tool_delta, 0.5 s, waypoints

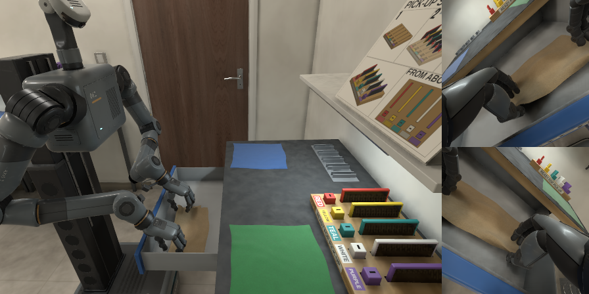R -199 666 587, 2 100 0, 100 -2 -5, 29, tips 17 24 124, 26 70 125, 6 69 125, -14 68 121. L -193 667 784, 0 100 0, -100 0 5, 30, tips 17 -23 124, 26 -70 125, 6 -69 125, -15 -69 121. Base. Camera 1379, -2 45 89, 100 5 0

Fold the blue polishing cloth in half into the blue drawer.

R500495491500500500499t500500500i500499500m500501500r500500500 L501505492500500500498t500499500i499500500m500500500r500500500 B500500500
